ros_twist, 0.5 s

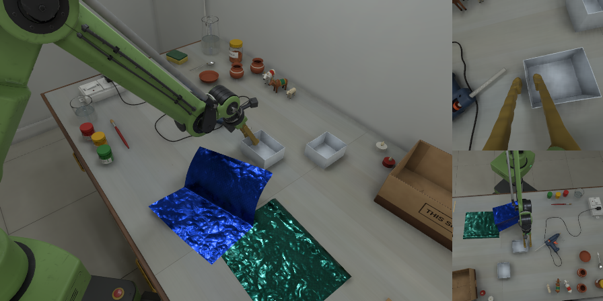R 649 -570 37, 37 -35 -86, -70 -72 -1, 27. Camera -173 -584 800, 70 9 -71, 13 -99 0

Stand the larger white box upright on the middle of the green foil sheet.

twist: {linear: {x: 0.000, y: 0.000, z: 0.000}, angular: {x: 0.00, y: 0.00, z: 0.00}}
gripper: {position: 0.000}
